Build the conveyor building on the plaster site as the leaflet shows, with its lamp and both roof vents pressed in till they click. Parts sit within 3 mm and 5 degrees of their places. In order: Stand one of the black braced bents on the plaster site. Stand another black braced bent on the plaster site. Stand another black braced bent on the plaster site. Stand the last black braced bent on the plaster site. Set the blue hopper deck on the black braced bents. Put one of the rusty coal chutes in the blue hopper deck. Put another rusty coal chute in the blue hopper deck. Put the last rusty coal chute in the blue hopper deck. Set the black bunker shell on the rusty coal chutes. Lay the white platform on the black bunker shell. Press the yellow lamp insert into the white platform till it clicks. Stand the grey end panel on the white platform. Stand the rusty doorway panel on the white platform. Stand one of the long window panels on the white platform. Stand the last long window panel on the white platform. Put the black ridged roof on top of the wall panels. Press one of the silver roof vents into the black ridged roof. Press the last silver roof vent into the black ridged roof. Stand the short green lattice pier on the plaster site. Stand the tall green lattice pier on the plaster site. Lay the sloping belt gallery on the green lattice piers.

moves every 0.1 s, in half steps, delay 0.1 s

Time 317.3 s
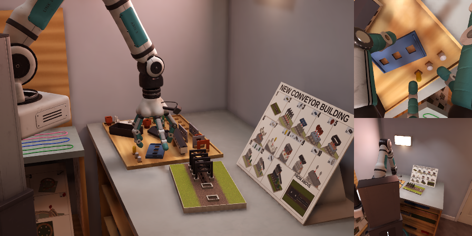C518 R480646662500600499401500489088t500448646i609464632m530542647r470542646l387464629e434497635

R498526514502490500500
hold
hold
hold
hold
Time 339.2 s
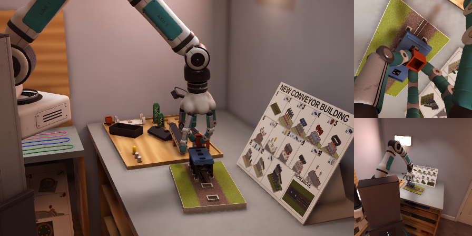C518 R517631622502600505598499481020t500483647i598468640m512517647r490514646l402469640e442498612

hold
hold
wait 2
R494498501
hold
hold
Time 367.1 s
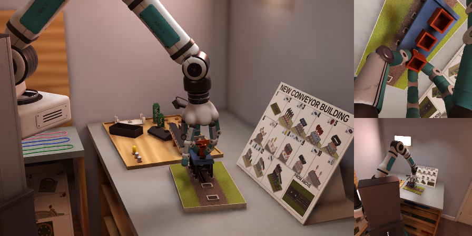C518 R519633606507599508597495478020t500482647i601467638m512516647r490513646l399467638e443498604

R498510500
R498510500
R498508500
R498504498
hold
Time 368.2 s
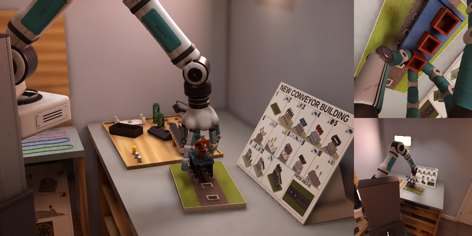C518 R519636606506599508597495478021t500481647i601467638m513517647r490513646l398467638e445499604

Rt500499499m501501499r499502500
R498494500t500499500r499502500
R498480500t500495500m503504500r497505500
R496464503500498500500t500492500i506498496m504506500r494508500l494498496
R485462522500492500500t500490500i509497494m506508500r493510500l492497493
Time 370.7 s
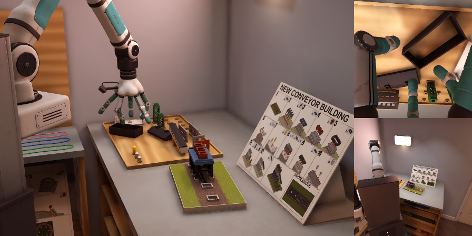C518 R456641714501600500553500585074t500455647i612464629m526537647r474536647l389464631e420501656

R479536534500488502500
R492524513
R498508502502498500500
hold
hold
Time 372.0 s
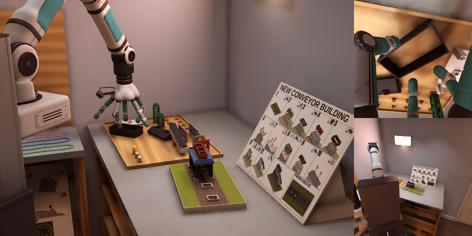C518 R452647720500600500546500589074t500455647i612464629m526537647r474536647l389464631e420507663

R500522498
R500524498
R501520496
R501510496
hold
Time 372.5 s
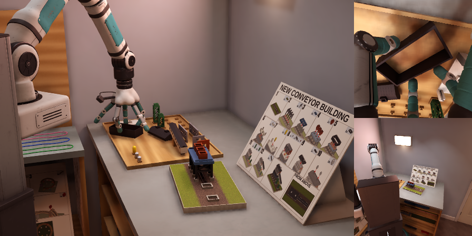C518 R452652720500600500546500589074t500455647i612464629m526537647r474536647l389464631e421509665

R500498498
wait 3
Rt500504500m498497500r502497500
Rt500506500m497496500r503496500
Rm497496500r503495500
Rt500506500m497496500r503495500
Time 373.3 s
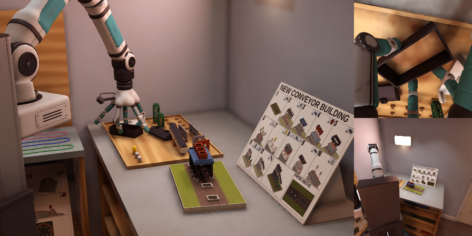C518 R452653720500600500546500589067t500460647i612464629m525534647r476534647l389464631e421510666

Rt500501500m497496500r501499500
Rt500503499m499499499r501498499
Rt500506498i498501502m498496499r503496498l501500500
Ri496501504m498497499l503501502
R500496498i495501505m498496499r503496499l504501503
R500490498i494502505l502501502
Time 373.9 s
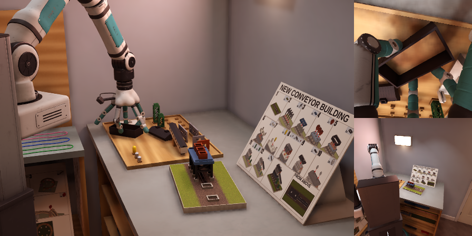C518 R452653720500600500546500589063t500461647i610464631m523533647r477532647l393466635e421510666

R500482498i494502505
R502478498r502495499l499500499
R502482498i495502504
hold
R500496498i497501502l503500502
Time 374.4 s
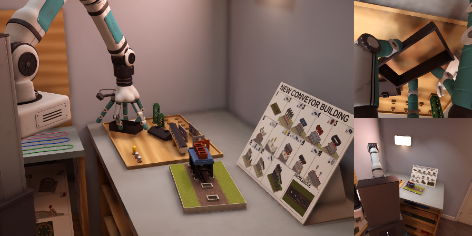C518 R452649720500600500546500589063t500461647i603467638m523532647r477532647l396467637e420508664

Rl504501503
hold
R504490489500502500500i499500501l502501501
R514472476500506500500
R526460458500510500500
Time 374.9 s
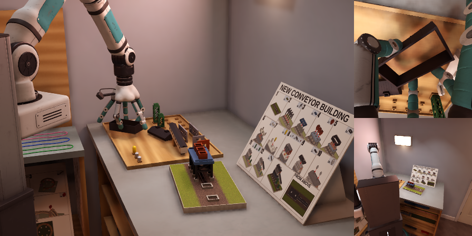C518 R453648719500600500547500588063t500461647i601467639m523532647r477532647l400468639e420507663

R539458439500514500500i502499499r501495499l502501501
R551458421500520500500
R560458406500524500500i504499497
R565462397500526500500
R567466395498528500500
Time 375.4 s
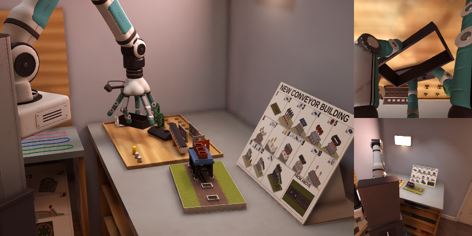C518 R465637700500600500561500579063t500461647i602467639m523532647r476532647l402468640e422498650

R567468395498528500500
R567470395498526500500
R567472393500526500500
R567474393500528500500
R567476393498528500500
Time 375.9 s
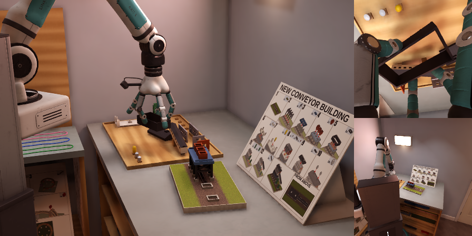C518 R483629672499600501579500561063t500461647i603467638m523532647r476532647l402468640e426492634

R567478393498528500500
R569480394498528498500
R569482392498528498500m499496499r502496499
R567486393498526500500
R567488393498526500500
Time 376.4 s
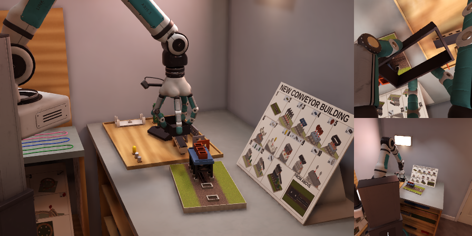C518 R501624644499600501592501539063t500461647i603467638m523532647r476532647l402468640e431491622

R563494397498526500500
R559502406498526500500
R549508422498522498500
R537516438498516498500
R524522460500510498500
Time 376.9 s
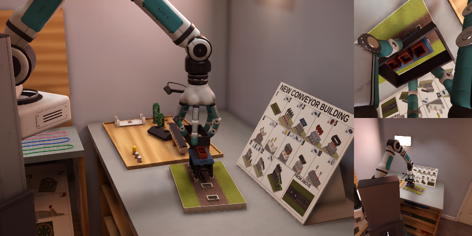C518 R517625620498600500598502518063t500461647i603467638m523532647r477532647l402468640e440495612

R511528480
R503522493
R498512498498500500500
hold
hold
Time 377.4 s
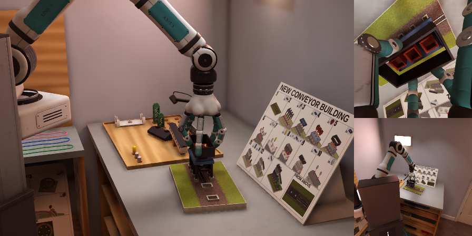C518 R519630615498600500599502515063t500461647i603467638m523532647r477532647l402468640e445499610

hold
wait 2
R494498501
hold
hold
R498496500
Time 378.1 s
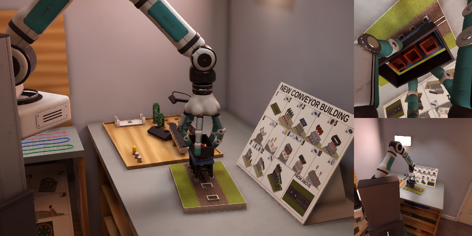C518 R519630616498600500599502515063t500461647i603467638m523532647r477532647l402468640e444499611

Rm500495499
R498498500
R498504500
R498510500500500498500
R496510501
R496508501
R498508498
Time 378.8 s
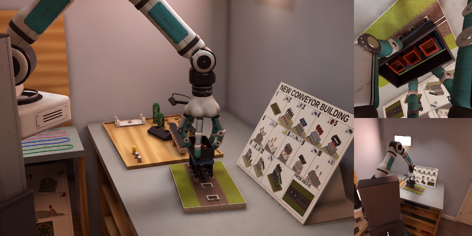C518 R519632616499600499599501515063t500461647i603467638m524532647r477532647l402468640e445500611

R498508498
R498506498
Rm498496499r500495499
hold
hold
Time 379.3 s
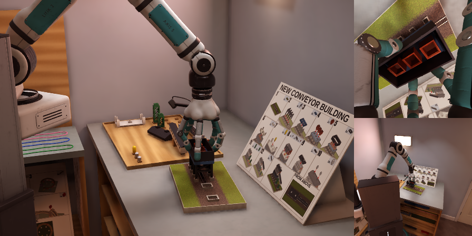C518 R519634616499600499599501515063t500461647i603467638m524532647r477532647l402468640e446501611

R498498500t500503499i501500499m499498499r500497499
Rt500501500i501500500m500499500r501500500
Rt500499500m501500500r500501500
Rm501501500
Rt500499500m501501500r499501500
R498494500t500499500i499500501m502501500r499501500
R498480500t500495500i498500502m503504500r497504500
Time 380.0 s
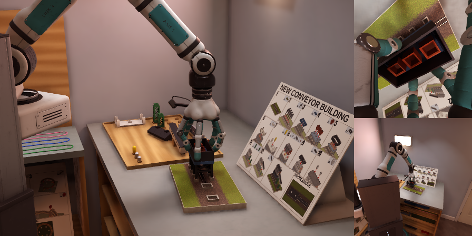C518 R519634616499600499599501515066t500459647i603467638m524533647r476533647l402468640e446501611

R495464505t500492500i505498496m505506500r495506500l493498495
R482464527500502500500t500490500i507497494m506508500r494508500l490496493
R468472555502502500500t500490500i507498494m506509500r493509500l488496491
R452482584504504501500t500490500i506498494m507510500r493509500
R443486604504506501500t500489499i505499496m507510500r493510500l495498495
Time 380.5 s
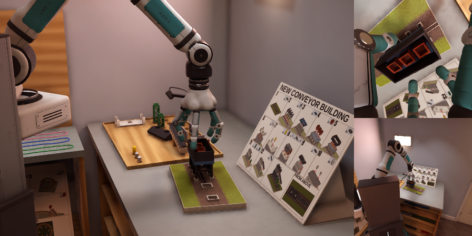C518 R516627622499600500599501514086t500449647i608465634m530541647r470541647l393465634e441496613

R439492615504506501500t500489500m507510500r493510500l497499497
R435498619504504501500t500489500i502499498m507510500r493510500
R435500619504504501500t500489500m507510500r493510500
R435502619504506501500t500491500
R435504619506506501500
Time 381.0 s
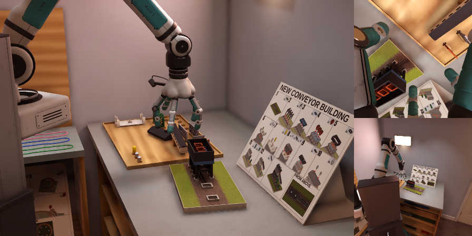C518 R498626655498600503600501508124t500430647i612463629m542557647r459557647l388464630e431492626

R436504621506506501500
R435506619507506503500
R437508619507504503500
R437512619506504501500
R437514619506506501500
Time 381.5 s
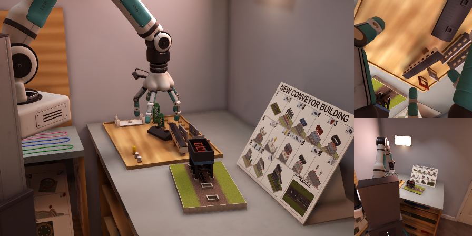C518 R483628685498600507600502504130t500426647i612463629m543559647r457559647l388464629e427493637

R437514619506506501500
R437518619507504503500
R439522619507504503500
R441526614504506501500
R445530603504506501500
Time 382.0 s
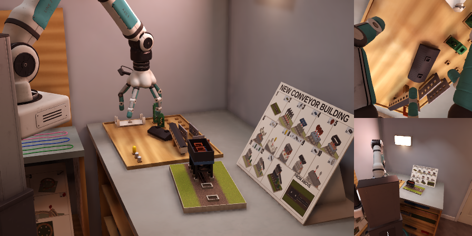C518 R466633717497599510600503499131t500426647i612463629m543559647r457559647l388464629e423500652

R453536588506504501500
R469542559
R485544533
R496530511
hold
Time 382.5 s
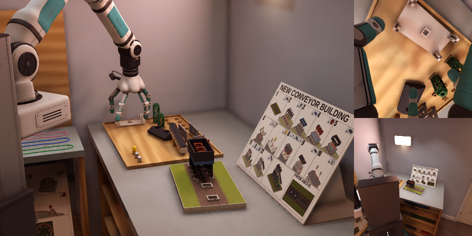C518 R456643737497599513600504496131t500426647i612463629m543559647r457559647l388464629e421510665

hold
hold
R502498498
hold
R504498497
hold
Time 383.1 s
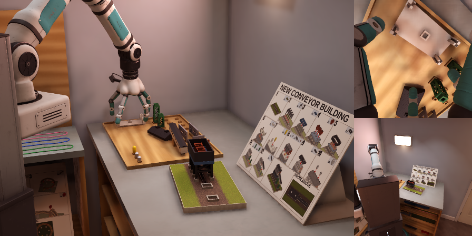C518 R456645738497599513600504496131t500426647i612463629m543559647r457559647l388464629e421511666

R503498495
hold
R502498498
hold
R500504498
R499516496
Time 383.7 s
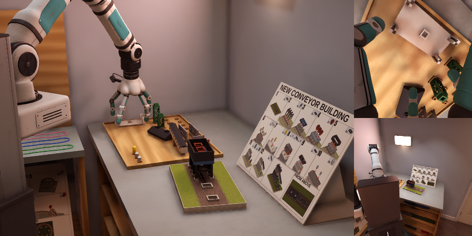C518 R456645737497599513600504496131t500426647i612463629m543559647r457559647l388464629e422511666

R499526496
R500530498
R500528498
R500522498
R500516498
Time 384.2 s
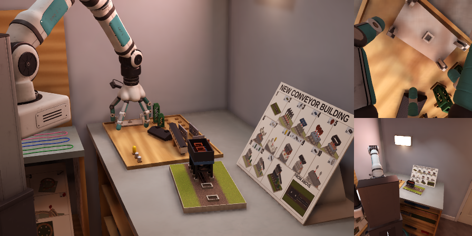C518 R456651737497599513600504496131t500426647i612463629m543559647r457559647l388464629e423515668

hold
hold
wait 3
Rt500502500
Rt500506500m498497500r502497500
Rt500509500m496494500r504495500
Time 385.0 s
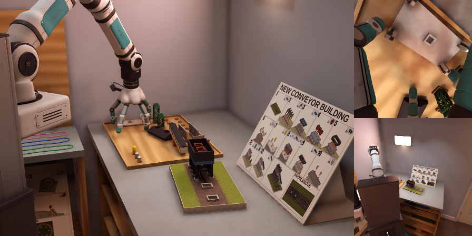C518 R456653737497599513600504496130t500427647i612463629m543559647r457559647l388464629e424516669

Rt500511500m494492500r506492500
Rm493491500r506491500
Rt500494500m501501500r506491500
Rt500499500i499500501m499496500r500499500l500500501
Rt500506500i496502504m496492500r501498500l503501503
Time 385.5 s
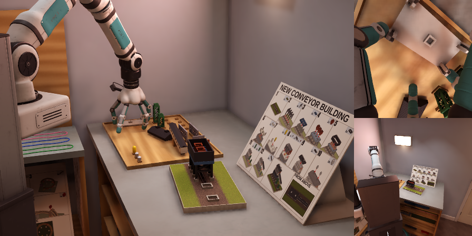C518 R456653737497599513600504496115t500432647i612463629m540556647r465548647l388464629e424516669

Rt500517499i494502505m490486499r505493499l506502505
R501494496i494502505r506492499l506502505
R501488496t500516499i494502505m490484499r506492499l506502505
R500482498t500515499i494502505m492481499r504495499l506502505
R500478498i494502504l506502504
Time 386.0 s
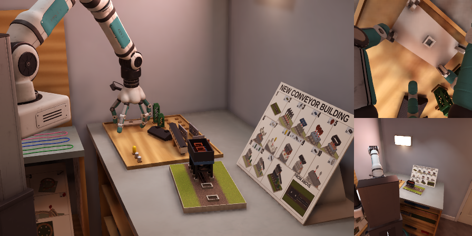C518 R456652737497599513600504496104t500436647i605466636m536556646r471540646l395466636e423515669

R500484498i494502504l506502504
Ri494502504m493480499l506502504
Ri493502504l507502504
hold
R501496496i494502503m493481499l507502504
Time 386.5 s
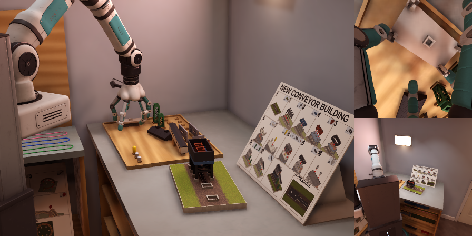C518 R456650737497599513600504496103t500436647i595469642m537555646r472539645l405469642e423514668

R506480485500504500500i494502503l506502503
R512462472500510500500
R522452446498520500500
R533452422498530498500
R541454401498538498500m493480499
